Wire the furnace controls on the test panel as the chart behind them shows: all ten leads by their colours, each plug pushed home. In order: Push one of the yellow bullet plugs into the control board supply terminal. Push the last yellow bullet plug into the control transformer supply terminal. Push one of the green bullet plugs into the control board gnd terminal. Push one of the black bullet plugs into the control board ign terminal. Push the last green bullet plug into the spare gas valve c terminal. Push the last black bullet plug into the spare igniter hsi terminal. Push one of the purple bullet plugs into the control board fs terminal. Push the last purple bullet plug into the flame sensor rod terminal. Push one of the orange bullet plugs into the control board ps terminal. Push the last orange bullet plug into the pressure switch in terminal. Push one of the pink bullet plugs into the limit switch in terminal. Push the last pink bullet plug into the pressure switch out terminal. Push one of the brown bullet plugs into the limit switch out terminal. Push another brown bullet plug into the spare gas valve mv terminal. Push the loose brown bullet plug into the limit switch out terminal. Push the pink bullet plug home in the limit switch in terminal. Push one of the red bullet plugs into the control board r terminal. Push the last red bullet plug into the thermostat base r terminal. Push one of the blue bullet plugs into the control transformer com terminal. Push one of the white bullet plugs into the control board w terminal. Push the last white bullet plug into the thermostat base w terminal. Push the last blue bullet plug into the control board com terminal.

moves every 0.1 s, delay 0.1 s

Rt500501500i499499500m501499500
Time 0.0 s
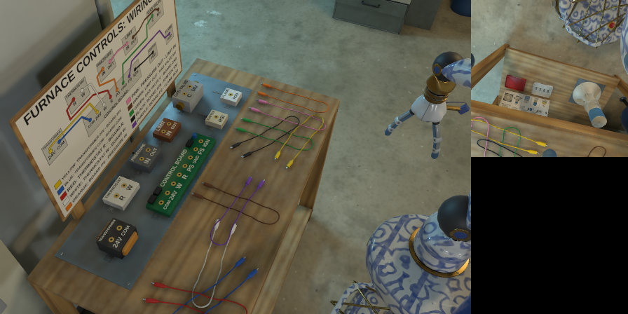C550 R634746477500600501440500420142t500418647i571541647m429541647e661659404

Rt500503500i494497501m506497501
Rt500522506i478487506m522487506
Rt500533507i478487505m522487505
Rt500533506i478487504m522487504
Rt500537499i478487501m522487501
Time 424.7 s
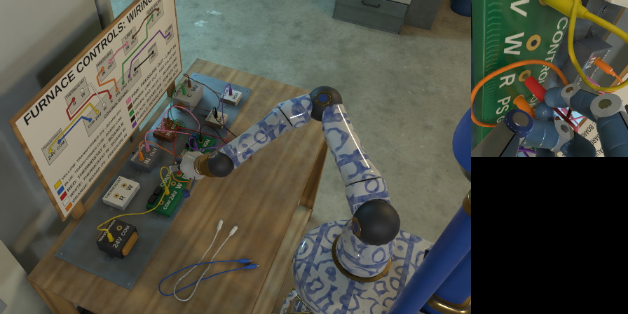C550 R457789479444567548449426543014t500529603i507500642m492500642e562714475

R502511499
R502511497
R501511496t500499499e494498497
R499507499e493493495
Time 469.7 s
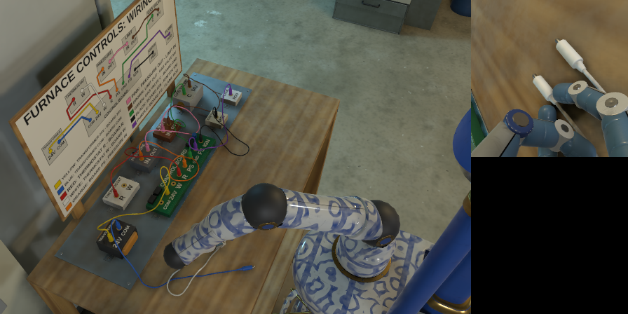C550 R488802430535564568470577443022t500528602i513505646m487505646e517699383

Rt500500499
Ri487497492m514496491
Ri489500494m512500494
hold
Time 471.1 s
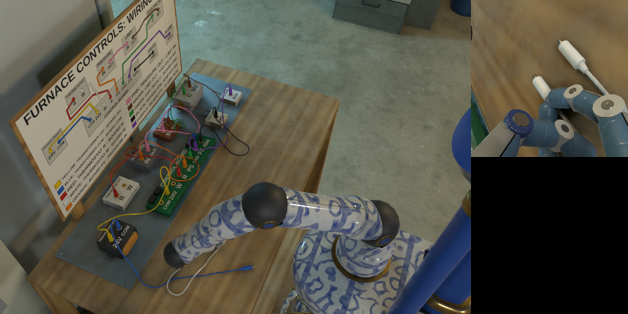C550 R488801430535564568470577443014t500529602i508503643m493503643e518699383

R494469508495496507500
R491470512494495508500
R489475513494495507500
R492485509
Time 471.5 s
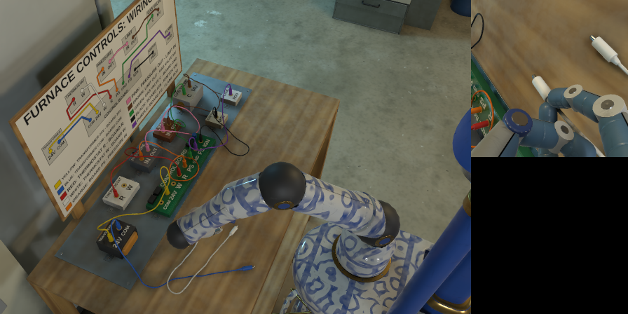C550 R485789434524572565467569436014t500529602i508503643m492503643e525687387

hold
hold
R500500501500500501500
hold
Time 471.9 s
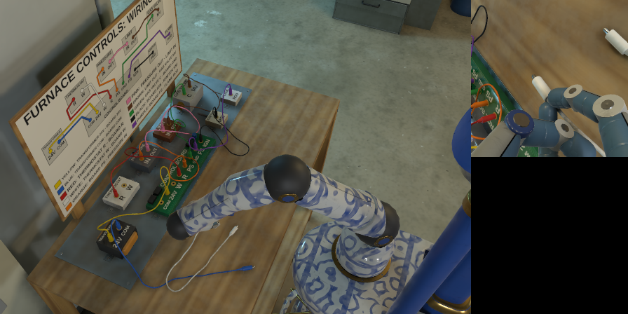C550 R483787436522574564466567434014t500529602i508503643m492503643e528684390

R500500500500500500500
Ri489495494m511495494
Ri483492487m517492487
hold
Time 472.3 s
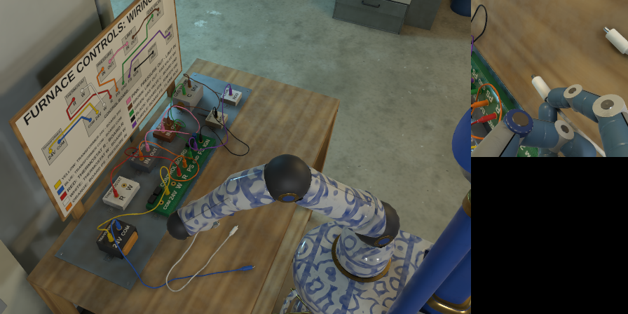C550 R483787436521574564466567434014t500529602i508502643m492502643e528684390

Ri484496489m516496489
Ri485499491m515499491
Ri485500492
Rt500500499
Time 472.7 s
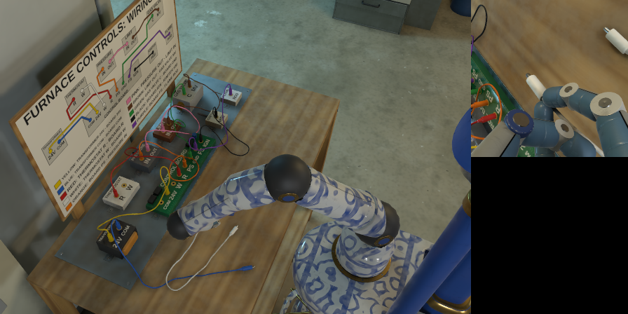C550 R483787436521574564466567434013t500528602i507498641m493498641e528684390

hold
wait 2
R497489504500502505500
R494478508500505512500
R493474511499509520500
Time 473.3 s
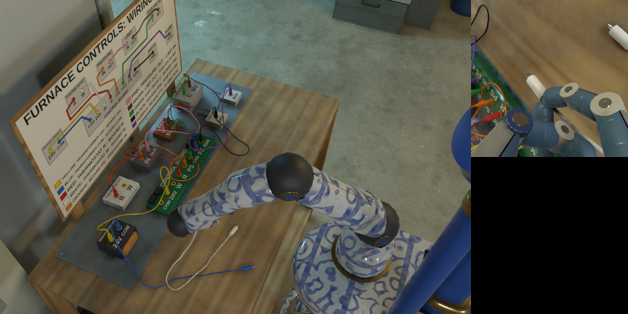C550 R482784437519575563461565435013t500529601i507498641m493498641e529683390

R491476512498512526500
R489478514496514530500
R488480517494514532500
R487484519492515533500
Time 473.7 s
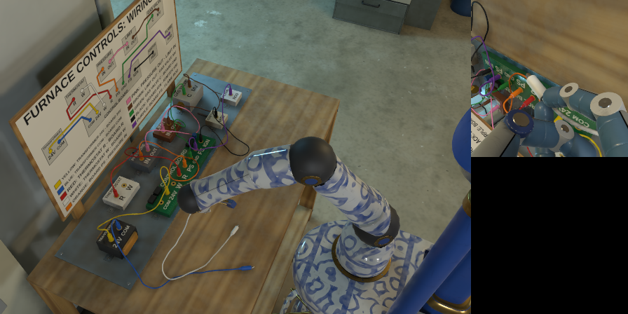C550 R477774442499581558429540442013t500528601i507498641m493498641e539674393

R486487521490515533500
R484491522487514532500
R484495522485514531500
R483499522482514530500
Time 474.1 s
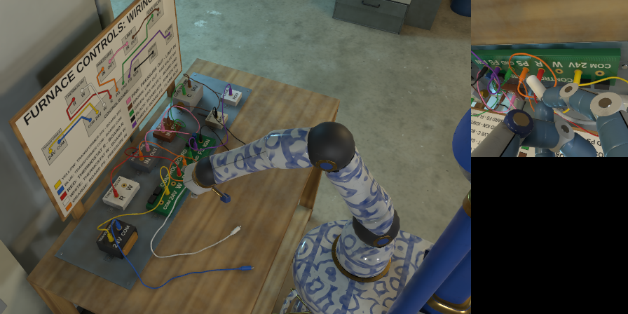C550 R470769451471583547409492458013t500529601i507498641m493498641e548668397

R483502522480513528500
R483506523479513527500
R484509523478513526500
R485512520477513523500
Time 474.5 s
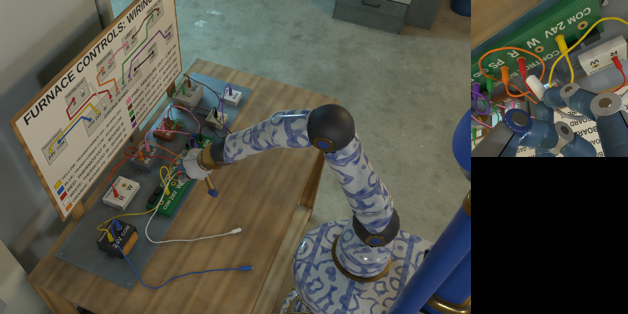C550 R462771460447578532416448487013t500529601i507498641m493498641e550668409

R485515517478511519500
R486519512483508514500
R487522510489505510500
R490522506494502505500
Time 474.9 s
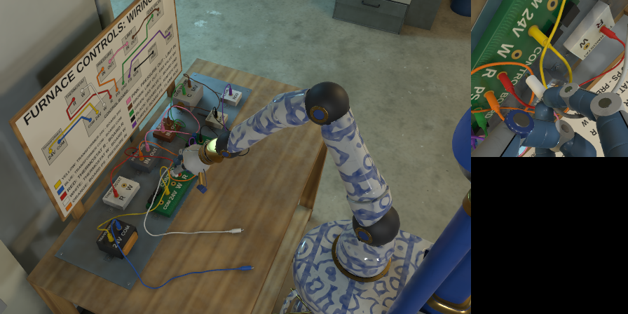C550 R455777467433571521431429516013t500529601i507498641m493498641e552673432

R494517502
R497509500
R500504499
hold
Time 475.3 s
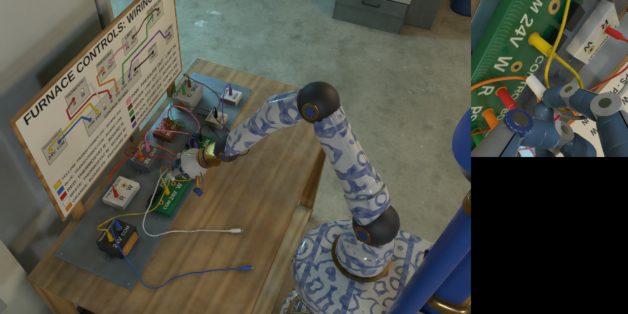C550 R453783468431570520433428519013t500529601i507498641m493498641e548679439

hold
R498505502499500498500
R498510503499500496500
R498508503
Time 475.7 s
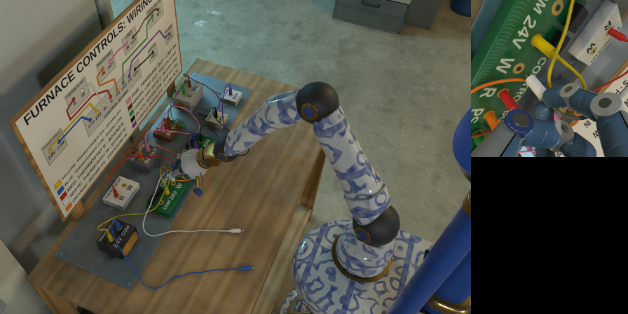C550 R453784468432571519432430520013t500528601i507498641m493498641e548679439

R500503501500500498500
hold
hold
hold
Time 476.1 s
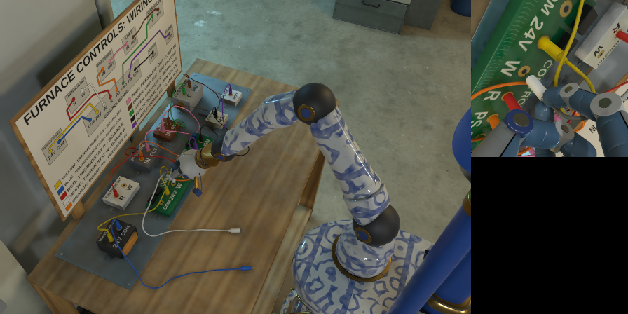C550 R453786469434573519430431520013t500529601i507498641m493498641e547681440

R499500500
R499501500
R499503501
R499505501
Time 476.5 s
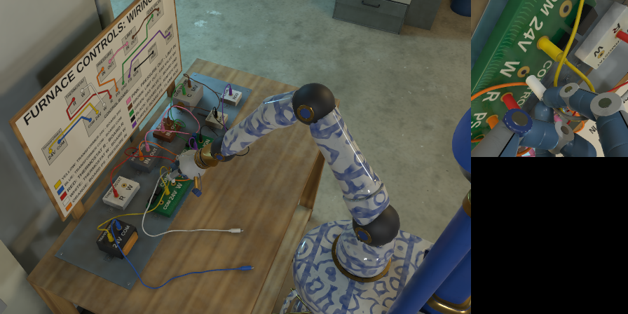C550 R452786469434573519430431520013t500529601i507498641m493498641e546681440

R499505501
R500506501
R502507500
R504509499
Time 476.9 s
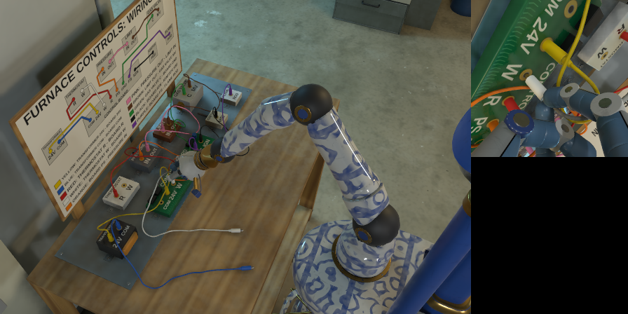C550 R452788470434573519430431520013t500529601i507499641m493499641e545682441

R504511499500500500500
R503512500
R503512499t500500501i485495491m515495490
R502511498m515494490
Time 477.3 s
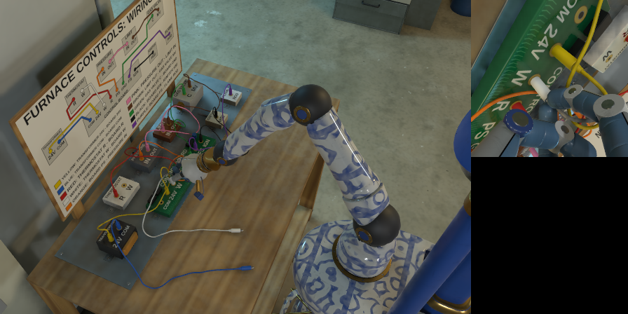C550 R454791469433572519431430519013t500529601i507502642m493503642e544683441

hold
R499507500i485494491m515493490
R497503501
R497500501
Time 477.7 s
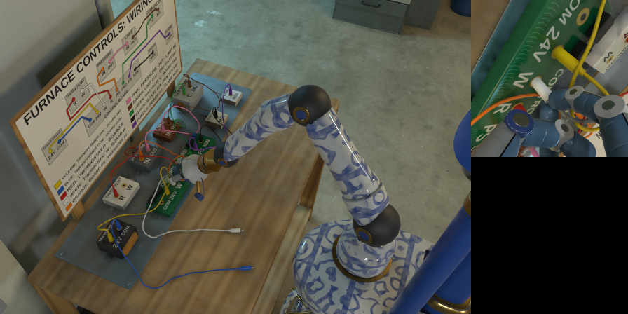C550 R454791469433572519431430519014t500528602i507504642m492504642e544683441

R497497501
R497494501
Rt500500499m515497491
Ri486500493
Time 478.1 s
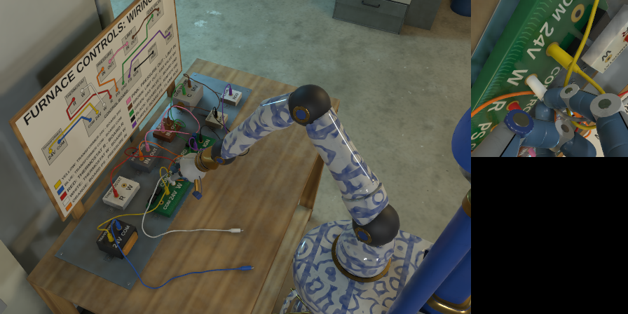C550 R452790469434573519430431520013t500529602i506499641m493499641e544683441

Rt500500501m515500492
Rt500500501
Ri507504502m494504502
Ri512507502m488506502
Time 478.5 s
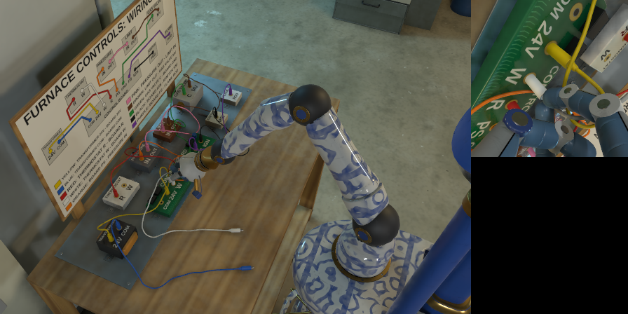C550 R452790469434573519430431520013t500529602i506498642m493499641e545683441

Ri511506501m489506501
Rt500500499i511507503m489507503
Rt500499498i502504503m498504503
Ri498503503m503503503
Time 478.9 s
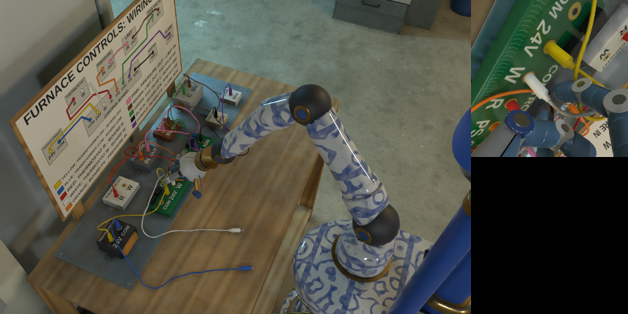C550 R452789469434572519430431520028t500529602i517505644m482505643e545683441

Ri496501502m505501502
Rt500500501
hold
Rt500501502
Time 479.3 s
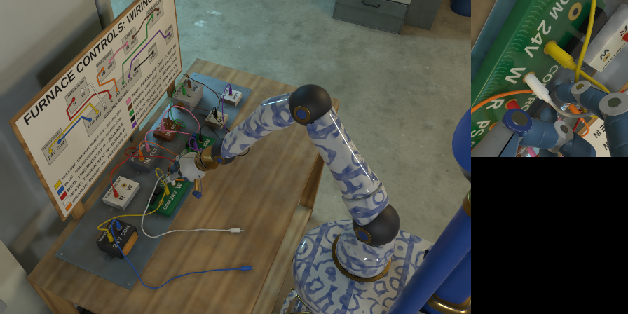C550 R452789469434572519430431520024t500528602i514507646m486507646e545683441

Rm501500501
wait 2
R507494498
R515487494
R524478489500500498500
R529473485500499495500
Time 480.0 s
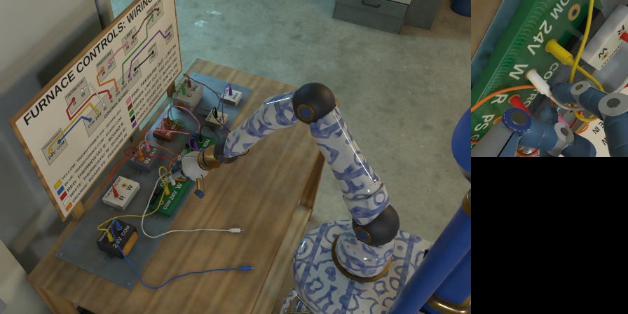C550 R455787468434572519430431520024t500529603i514507646m486507647e548680440

R528472477499498485500
R523475471498498474500
R517483468497497468500
R514491469497498466500
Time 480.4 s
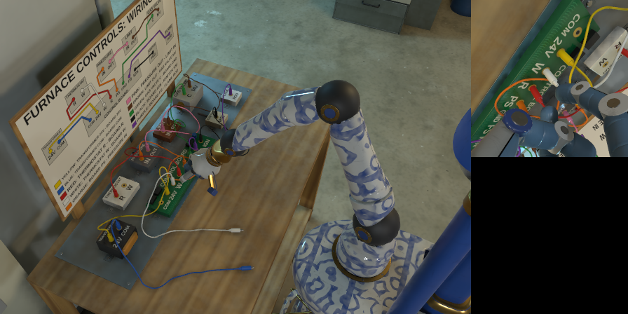C550 R467776459449584517417447518024t500529603i514507646m487507647e556669428

R512497471496498466500
R511500471495498466500
R510503472495498466500
R510507473494498466500
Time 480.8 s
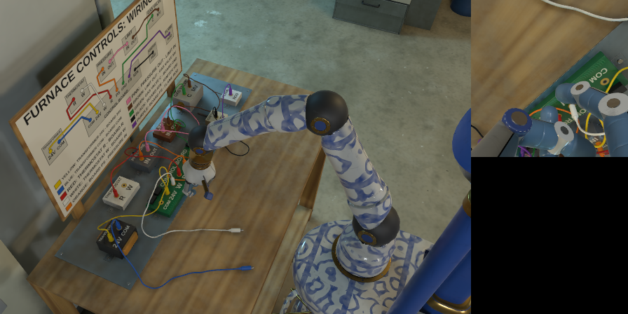C550 R474775446494599511402492517024t500529603i514507646m487507647e547672423

R510512473493499467500
R512516474493499467500
R513520477493498469500
R513524479493498472500
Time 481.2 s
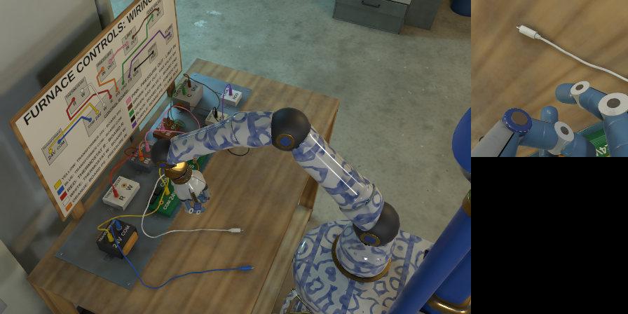C550 R480779435540592503409539513024t500529603i514507646m487507647e529687424

R514527483493498478500
R514528486494498484500
R511524490497499491500
R508517493e495511503
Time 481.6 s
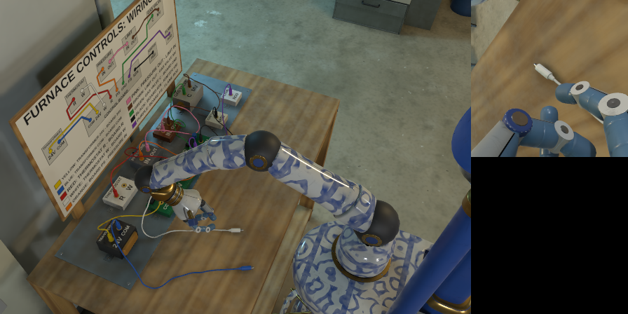C550 R487789427567574497426567505024t500529603i514507646m487507647e517705424

R504509497
hold
hold
hold
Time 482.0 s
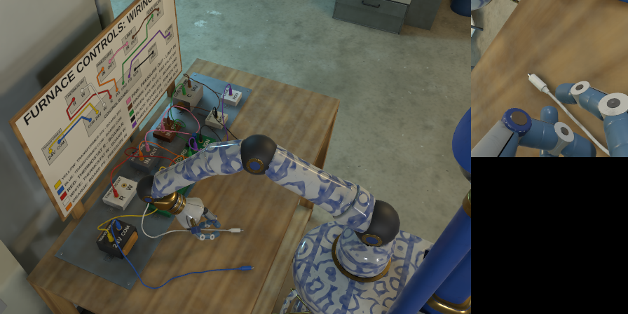C550 R489794425569572496428569505024t500529603i514507646m487507647e516707424

R507503503500498500500
R514508506500496500500
R517513508500495500500
R517516508500494500500
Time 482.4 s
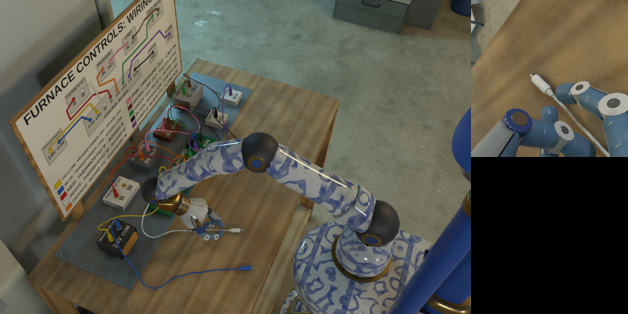C550 R493796427569572499428569502024t500529603i514507646m487507647e517706425

R512516506500495500500
R506512503
R502507501500500500500
Ri499502501m500502500
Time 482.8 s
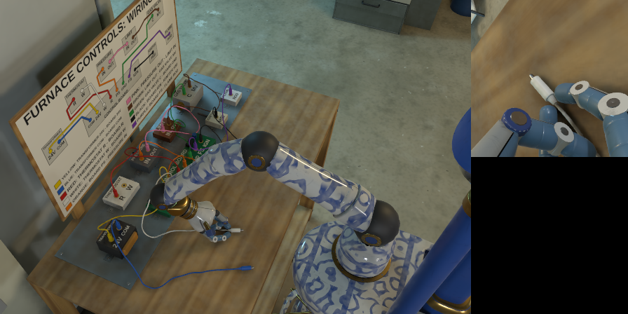C550 R497802429569572503428569498023t500529603i514506646m487505646e517706426

Ri499505502m499505501
Ri499508503m498508502
Ri489500499m510500498
Ri480493488m520493488
R500502500t500500499
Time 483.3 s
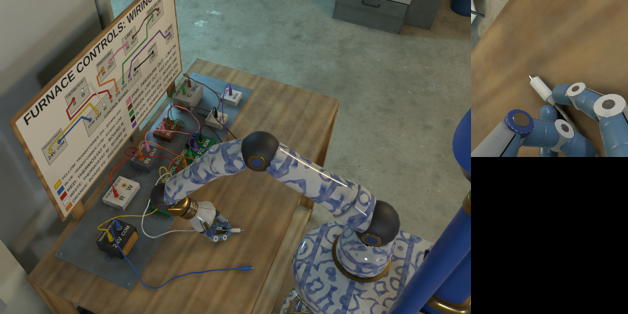C550 R497802429569572502428569498018t500529603i509505646m490505645e517706426

Ri486497491m514495491
Rt500499499i488501494m512499494
hold
hold
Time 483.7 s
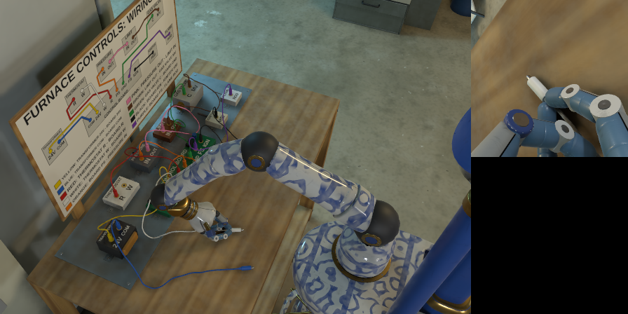C550 R497803429569572502428569498013t500528602i507501643m492502643e517706426

hold
hold
hold
hold
R500492500
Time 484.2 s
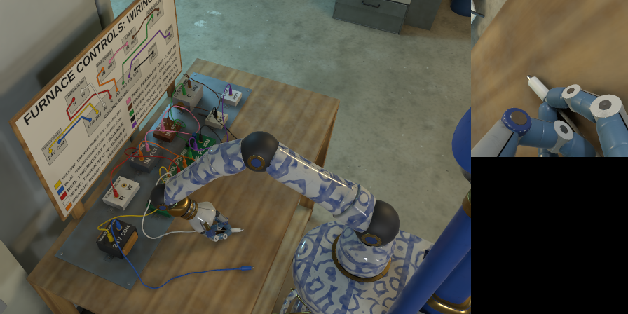C550 R497803429569572502428569498013t500528602i507502644m492503643e517706426

R498484500500500501500
R495475501500500505500
R490469502500499509500
R486470502500499511500
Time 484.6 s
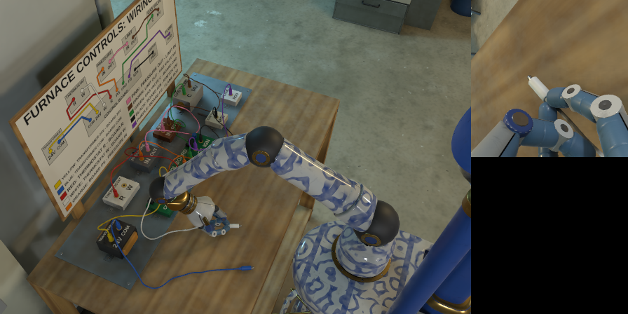C550 R495795430565576503424565498013t500528602i507502644m492503643e519702426

R483475502500500510500
R489486502500500506500
R496495501
hold
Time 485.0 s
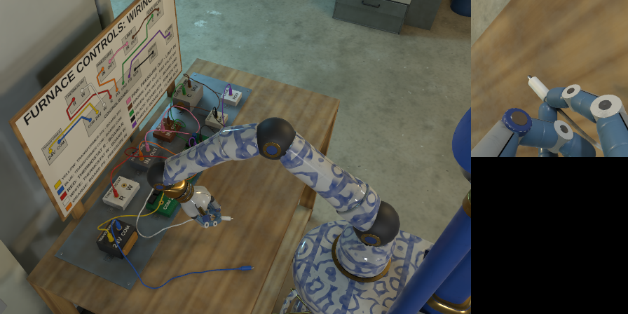C550 R490786430556583503417556498013t500528602i507502644m492503643e524693425

hold
Rt500501501i489496493m510496495
Rt500500499i485494489m516492488
hold
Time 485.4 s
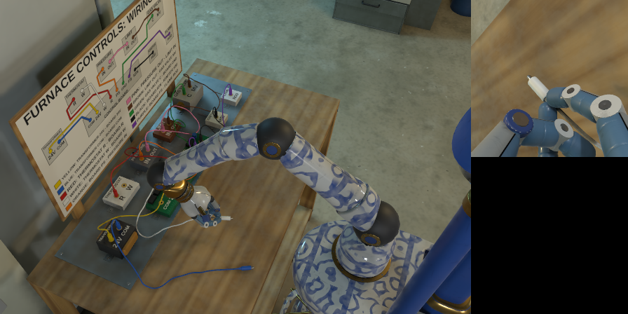C550 R489786430556583503417556498013t500528602i507501643m492502644e524693425

Rm516495489
Ri486499492m515498491
Rt500500501
Ri486500493m514499492
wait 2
R494486501500500501500
